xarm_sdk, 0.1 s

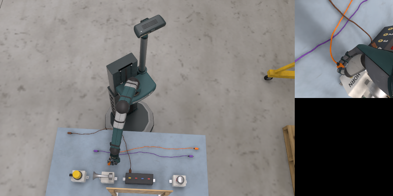R 438 -460 894, -17 -68 -72, 56 53 -63, 11, tips 15 32 124, 24 57 125, 7 59 125. Base. Camera 878 -536 3116, -31 27 -91, 56 83 5
arm.set_servo_cartesian([437.5, -460.4, 894.1, -138.5, 16.8, 148.1])
arm.set_gripper_position(99)
arm.move_thumb(15.1, 31.9, 124.1)
arm.move_index(23.6, 57.1, 125.3)
arm.move_middle(7.0, 59.0, 124.7)
base.move(0.0, 0.0, 0.0)

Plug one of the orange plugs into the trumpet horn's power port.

arm.set_servo_cartesian([448.0, -467.0, 891.8, -138.2, 16.5, 149.4])
arm.set_gripper_position(0)
arm.move_thumb(16.1, 44.4, 120.1)
arm.move_index(22.0, 49.2, 122.5)
arm.move_middle(6.4, 53.4, 122.1)
base.move(-0.1, 0.0, 0.0)
